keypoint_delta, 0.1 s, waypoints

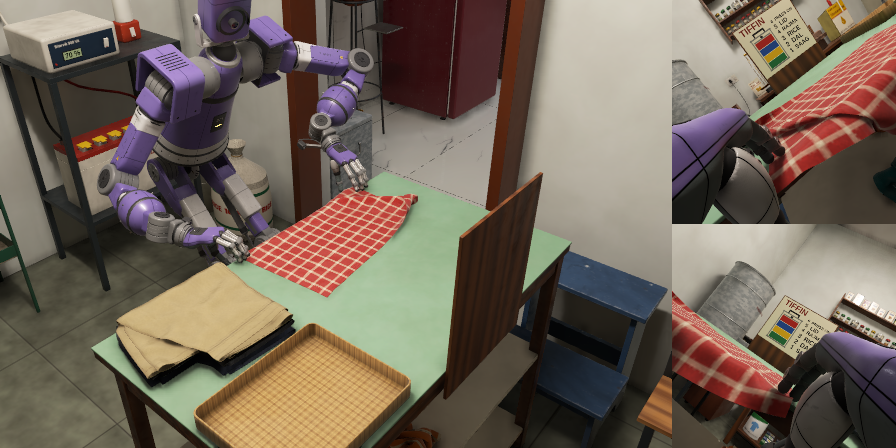R -274 977 1358, 66 70 -26, 66 -71 -25, 51, tips 15 14 124, 21 80 125, 5 80 125, -12 80 122. L 22 975 1724, 25 90 -35, -51 43 75, 91, tips 15 5 125, 21 -100 125, 4 -101 126, -12 -100 122. Base. Camera 1766, -1 54 84, 100 2 0

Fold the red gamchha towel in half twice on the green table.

R499502501501497500496504502t500500500i500496500m500497500r500500500 L498501501500499502496506507t500500500i500504500m500503501 B500500500
